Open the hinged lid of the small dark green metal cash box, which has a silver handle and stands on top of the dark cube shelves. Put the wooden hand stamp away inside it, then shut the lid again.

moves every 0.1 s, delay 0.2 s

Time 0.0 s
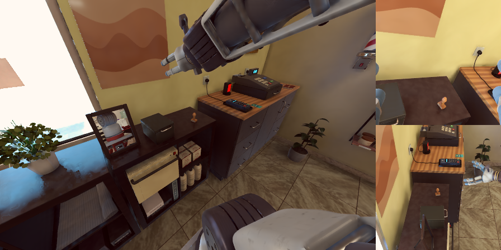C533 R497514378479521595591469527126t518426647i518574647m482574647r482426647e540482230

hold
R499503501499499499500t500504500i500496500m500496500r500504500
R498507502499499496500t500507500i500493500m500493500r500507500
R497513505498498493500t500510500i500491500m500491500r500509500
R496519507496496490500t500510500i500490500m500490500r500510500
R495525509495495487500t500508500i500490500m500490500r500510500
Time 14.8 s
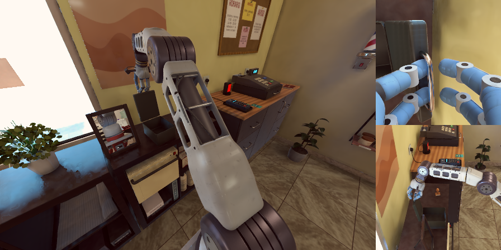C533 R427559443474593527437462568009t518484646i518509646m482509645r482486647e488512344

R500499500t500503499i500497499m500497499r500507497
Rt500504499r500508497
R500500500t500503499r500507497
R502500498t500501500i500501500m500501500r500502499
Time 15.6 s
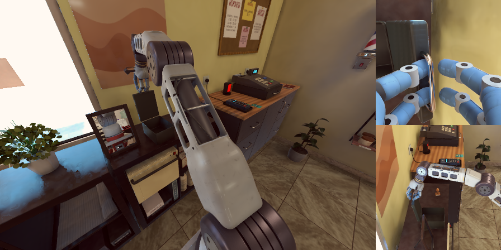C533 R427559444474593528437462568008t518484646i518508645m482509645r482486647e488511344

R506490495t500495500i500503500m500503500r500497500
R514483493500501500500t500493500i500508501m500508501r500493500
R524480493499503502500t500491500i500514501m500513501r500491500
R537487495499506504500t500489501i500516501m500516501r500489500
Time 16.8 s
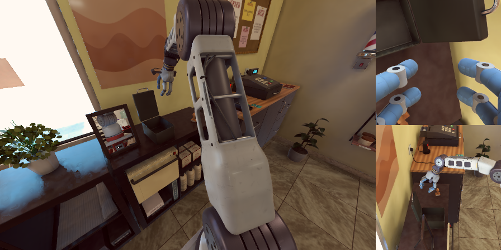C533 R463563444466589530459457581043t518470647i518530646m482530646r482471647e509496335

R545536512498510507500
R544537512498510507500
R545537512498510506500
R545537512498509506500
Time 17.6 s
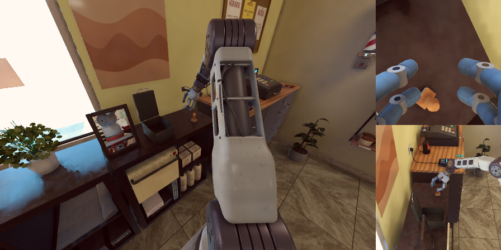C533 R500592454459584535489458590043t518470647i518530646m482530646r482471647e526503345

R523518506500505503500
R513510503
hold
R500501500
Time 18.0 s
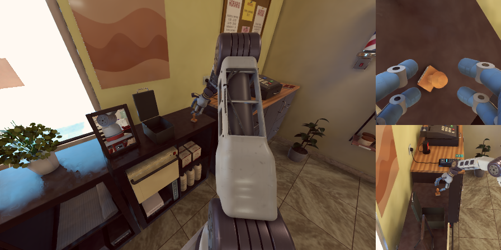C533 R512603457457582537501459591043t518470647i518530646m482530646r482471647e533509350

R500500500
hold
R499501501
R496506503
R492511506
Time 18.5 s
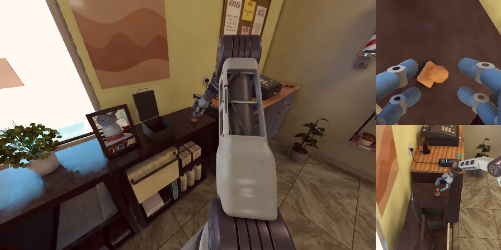C533 R514604458457582538502459591043t518470647i518530646m482530646r482471647e534509351

R489516508
R489518509
R490517508
R492513507
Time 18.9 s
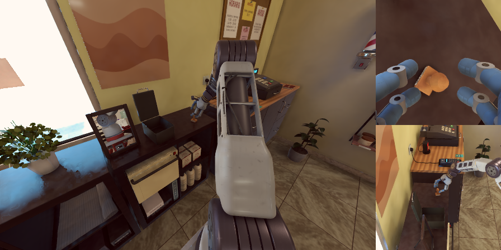C533 R510609460457582538502459591043t518470647i518530646m482530646r482471647e533512353

hold
hold
hold
R500500500
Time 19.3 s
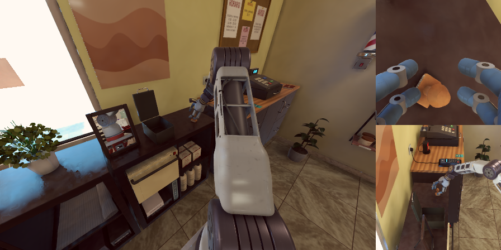C533 R508613462457582538502459591043t518470647i518530646m482530646r482471647e531516356

Rt500501500r500502499
Rt500505500i500497500m500496500r500505499
Rt500508500i500493500m500493500r500508500
Rt500510500i500490500m500490500r500510500
Rt500505500i500489500m500489500r500505500
Rt500505500i500496500m500495500r500505500
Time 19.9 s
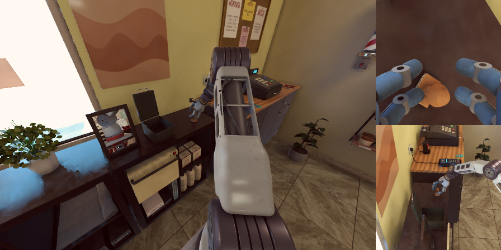C533 R508613462457582538502459591029t518478647i518524646m482524646r482478647e531516356

Ri500496500m500496500r500504500
Rt500503499i500498499m500497499r500504499
Rt500505498i500493498m500491497r500509497
Rt500508496i500488495m500486494r500514494
Rt500507497i500489496m500485494r500515494
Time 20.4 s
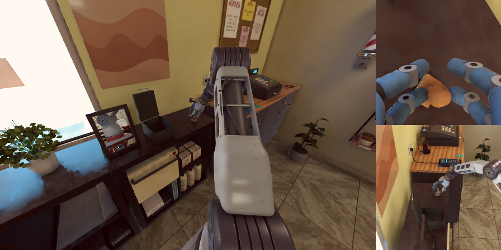C533 R508613462457582538502459591017t518484646i518517646m482519647r482481647e531516356

hold
Ri500498499m500486495
Rm500487495r500513495
R500498500t500499501i500501501m500488496r500512496
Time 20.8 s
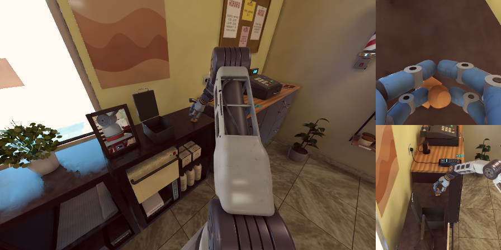C533 R508613462457582538502459591000t518491643i518506642m482518646r482482646e531516356

R499492499i500502501
R496484497t500492504i500511505m500499501r500501501
R489476493500499500500t500494503i500509504m500498501r500503500
R481471488499497500500m500497500
R472468482499495500500t500499500m500495499r500505499
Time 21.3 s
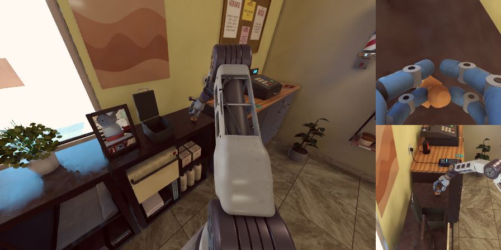C533 R506608461456582538502459591013t518485646i518514646m482519647r482481647e530513354

R466469478500494500500r500505499
R461471476500494500500m500494499r500506499
R460474475500494500500
R459478474500493500500m500494498r500507498
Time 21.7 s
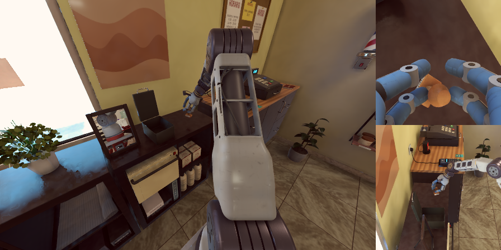C533 R495597454454582535496459591015t518484646i518516646m482519647r482481648e526506348

R458480473500492500500m500493498
R457483472500492500500r500508497
R456485471499492500500m500493497
R456490471499491501500m500492497r500509497
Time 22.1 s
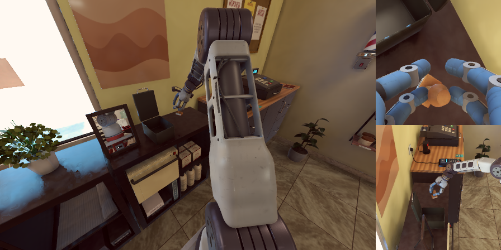C533 R476587442451582530486459590015t518484646i518516646m482518648r482481648e518497338

R456495472500490501500r500509497
R455502472500490500500m500491497
R457509473500491500500r500510496
R465518477500492500500m500490497
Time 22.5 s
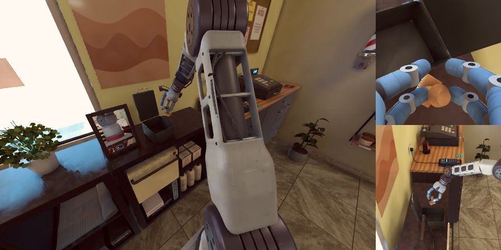C533 R458585430447582523474459588015t518484646i518516646m482518647r482481647e512494333

R475522483500494501500r500511496
R486523491
R494518496m500489496r500512496
R499509499
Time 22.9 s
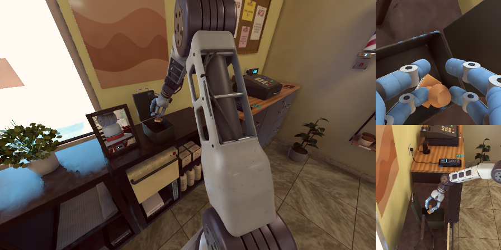C533 R447593422445582518467459585015t518484646i518516646m482518647r482482647e507495333

Rm500488496
Rr500513496
hold
Rm500487495
R500505500r500514495
R500512500
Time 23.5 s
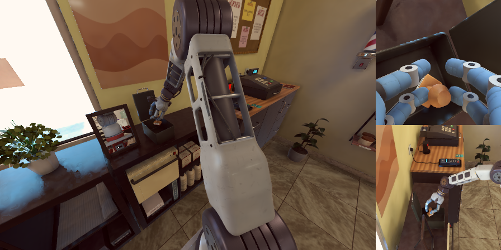C533 R447595422445582518468459585015t518484646i518516646m482518647r482482647e506496334

R500521500m500486495r500515495
R500528500
R500530499r500515494
R501528499r500516494
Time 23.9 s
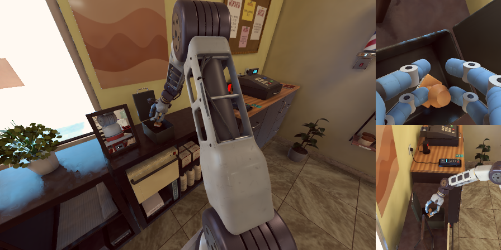C533 R447599422445582518468459585015t518484646i518516646m482518647r482482647e506497336

R501520499m500485495
R501515500r500516494
R500508500r500517494
Rm500484494
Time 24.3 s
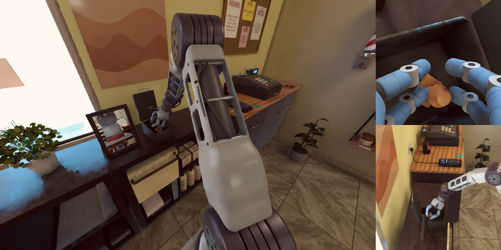C533 R447610422445582518468459585015t518484646i518516646m482518647r482482647e504501340

Rr500517494
Rm500483494
hold
Rt500497500i500503500m500485494r500515494
Rt500493500i500507500m500489494r500510494
Rt500491500i500510500m500494495r500506495
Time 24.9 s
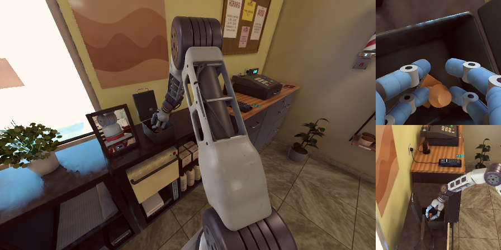C533 R447612422445582518467459585017t518483646i518516646m482518647r482482647e504502341

Rt500491500i500510500m500497496r500502496
Rm500499497r500501497
Rm500501498r500499498
Rm500502500r500498500
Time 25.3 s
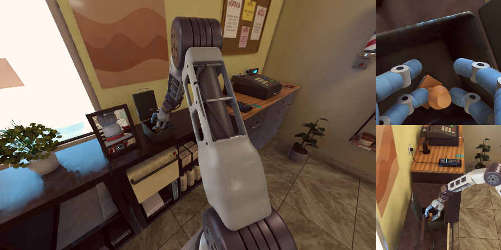C533 R447613422445582518468459585038t518473646i518527646m482519644r482481644e504502341

Rm500503501r500497501
R501498499m500505502r500495502
R504491498m500506502r500494502
R507482496500499499500m500505502r500495502
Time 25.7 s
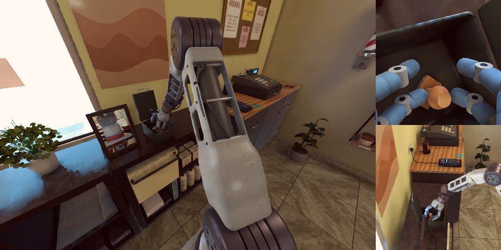C533 R447612422445582518468459585040t518472646i518528646m482522644r482478644e504502341

R508468496
R506458498501499498500m500502501r500498501
R502448503502499497500
R496445507502498495500
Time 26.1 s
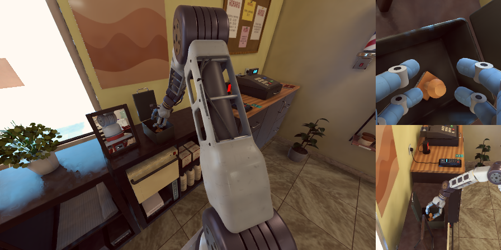C533 R450601421446582518466459585040t518472646i518528646m482527646r482473646e507496335

R491443510502497494500
R488444513503497493500
R486445515504496493500
R483447518504496492500
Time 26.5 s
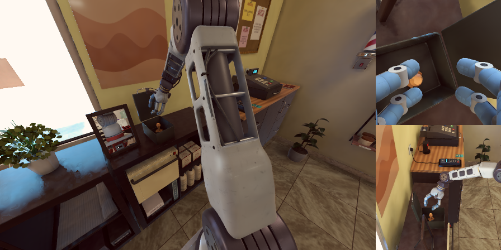C533 R447578424452585520460459582040t518472646i518528646m482528647r482472647e506492329

R479451522505495489500
R475455525506494487500
R474463526507494487500
R476471525507494488500
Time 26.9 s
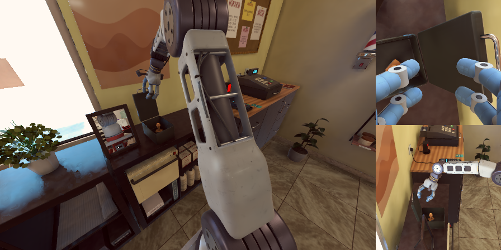C533 R441560431461590522451460577040t518472646i518528646m482528647r482472647e503494330

R480481519505495491500
R487488513504497494500
R494494506502499497500
hold
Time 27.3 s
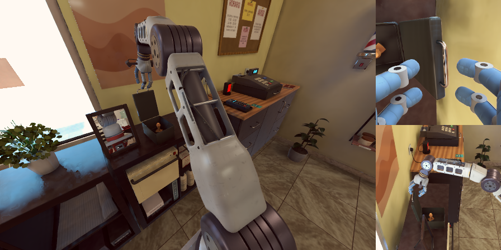C533 R432550440473593526439463570040t518472646i518528646m482528647r482472647e492505340

hold
hold
R498503502m500499500r500501500
R497506503t500504500i500496500m500496500r500504500
R496508503t500507500i500493500m500492500r500507500
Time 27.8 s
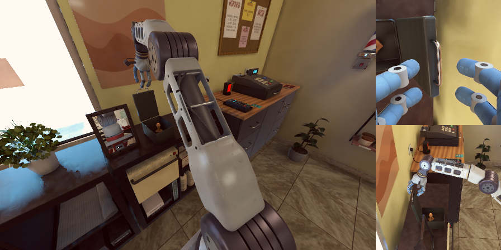C533 R431549441475593527438463569040t518472646i518528646m482528647r482472647e490509342

R497508502t500510500i500490500m500490500r500510500
R497509502i500490500m500495500r500506500
R497509503t500505500i500496500m500495500r500505500
R497508503t500504500i500496500m500496500r500504500
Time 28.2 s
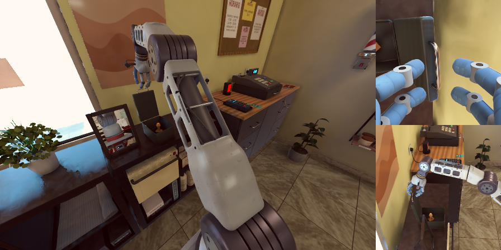C533 R430552442475593527438463569024t518481646i518521646m482519647r482480647e489510343

R497508503t500503499i500496499m500494499r500505499
R498508502t500501500i500499500m500499500r500501500
R498508502t500501500i500499500m500498500r500502500
R498508502t500504499i500494498m500494498r500506498
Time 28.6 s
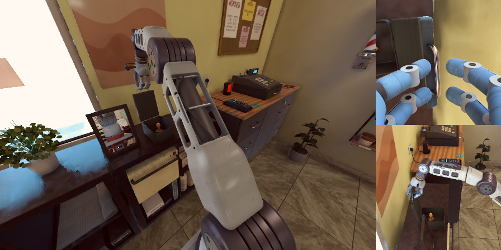C533 R429555443475593527438463569013t518486646i518515646m482514646r482485646e488512344

R498508502t500501500i500499500m500499500r500501500
R501505499501500500500t500499501i500501501m500502501r500499501
R505501494502500501500r500497501
R512496486503500503500
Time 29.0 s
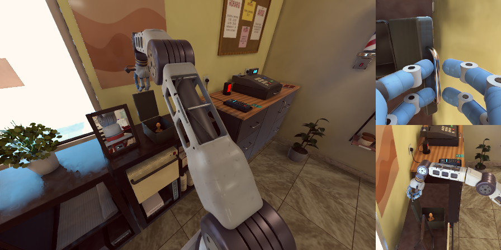C533 R428558444475593527438463569008t518488646i518512645m482511645r482488645e488512344

R519496479504500504500t500499500
R526498471505500505500
R531502465506500506500
R536507461507500506500
